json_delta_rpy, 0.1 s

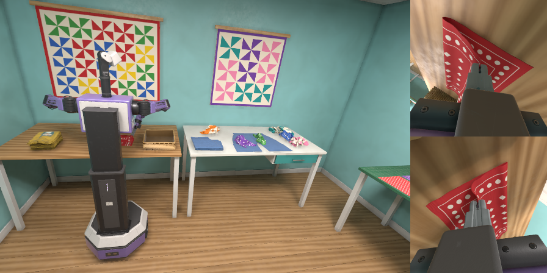R 433 -90 74, -34 35 -87, -92 6 39, 2. L 447 246 75, -33 -38 -87, 92 10 -39, 2. Base. Camera -1434 -418 881, 90 -19 -39, -17 -98 9

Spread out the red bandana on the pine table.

{"right": {"position": {"x": 10.3, "y": -0.2, "z": -7.4}, "rotation": {"roll": -0.3, "pitch": 1.4, "yaw": -1.5}, "grip": 0.00}, "left": {"position": {"x": 11.7, "y": 0.3, "z": -7.3}, "rotation": {"roll": 0.0, "pitch": 1.3, "yaw": 1.7}, "grip": 0.00}}
